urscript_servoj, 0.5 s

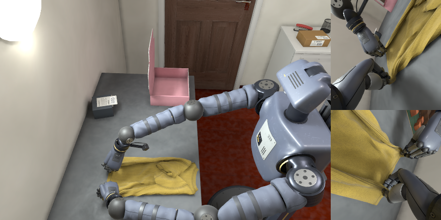R joints 79 -5 -80 20 74 -55 -64, 762 -57 831, 37 -44 -82, 24 89 -38, 0, tips 16 44 121, 21 58 125, 4 57 124, -13 55 122, -28 57 109. L joints 70 15 -64 32 107 -52 -93, 762 113 832, 42 -10 -90, -12 98 -17, 0, tips 13 -45 124, 20 -54 127, 4 -49 125, -12 -47 122, -27 -49 109. Torso joints 634. Base. Camera 523 635 1879, -1 -71 -70, -100 0 1
servoj([1.3795, -0.0897, -1.3912, 0.3479, 1.2993, -0.9654, -1.1162]) # right
rq_move(255) # right
set_thumb([0.016, 0.044, 0.121]) # right
set_index([0.021, 0.058, 0.125]) # right
set_middle([0.004, 0.057, 0.124]) # right
set_ring([-0.013, 0.055, 0.122]) # right
set_little([-0.028, 0.057, 0.109]) # right
servoj([1.2291, 0.2671, -1.1182, 0.5619, 1.8756, -0.9043, -1.6279]) # left
rq_move(255) # left
set_thumb([0.013, -0.045, 0.124]) # left
set_index([0.020, -0.054, 0.127]) # left
set_middle([0.004, -0.049, 0.125]) # left
set_ring([-0.012, -0.047, 0.122]) # left
set_little([-0.027, -0.049, 0.109]) # left
set_torso([0.634])
set_base([0.000, 0.000, 0.0000])

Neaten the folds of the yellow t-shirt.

servoj([1.3653, -0.0955, -1.3787, 0.3456, 1.3015, -0.9225, -1.1264]) # right
rq_move(254) # right
set_thumb([0.017, 0.054, 0.117]) # right
set_index([0.021, 0.052, 0.122]) # right
set_middle([0.004, 0.056, 0.123]) # right
set_thumb([0.017, -0.063, 0.117]) # left
set_index([0.019, -0.039, 0.120]) # left
set_middle([0.005, -0.045, 0.122]) # left
set_little([-0.027, -0.050, 0.109]) # left
